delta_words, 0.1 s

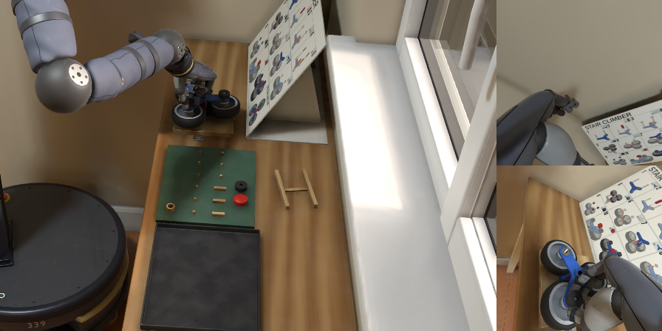R -58 980 1438, 0 100 0, 56 0 83, 16, tips 14 30 124, 24 62 125, 7 61 124, -10 43 56, -22 41 51. L 102 503 1655, 0 100 0, -97 0 -24, 96, tips 15 12 123, 21 -106 124, 4 -106 125, -13 -107 122, -28 -104 102. Camera 1815, 5 63 78, 100 -8 0

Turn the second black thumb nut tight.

R left 3 down 1 away 2 cw 1 tipleft 1 close 15t514529488i497483494m499491496r500500500l500500500 L away 1
